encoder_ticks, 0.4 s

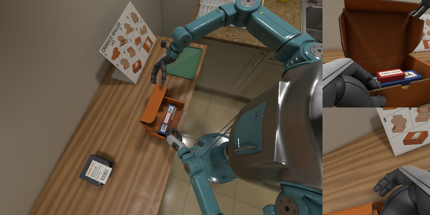R joints 98 45 -100 89 104 -44 94, 563 -112 1134, -8 88 -47, 71 -28 -64, 72, tips 15 4 125, 21 90 126, 4 91 125. L joints 16 40 -47 117 14 -35 76, 418 56 954, 11 -70 -71, -99 0 -15, 0, tips 16 -43 123, 21 -55 125, 6 -54 124. Torso joints 406. Base. Camera 378 243 1762, 18 -34 -92, -94 -32 -7
3157,2554,911,3063,3228,1549,3122,72,15,4,125,21,90,126,4,91,125,2231,2498,1508,3382,2211,1651,2914,0,16,-43,123,21,-55,125,6,-54,124,406,0,0,2048

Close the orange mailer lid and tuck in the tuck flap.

3165,2537,847,3146,3066,1658,3283,62,15,9,125,21,84,126,4,84,125,2228,2497,1506,3375,2210,1652,2913,0,9,-66,111,20,-38,116,5,-40,116,407,0,0,2048
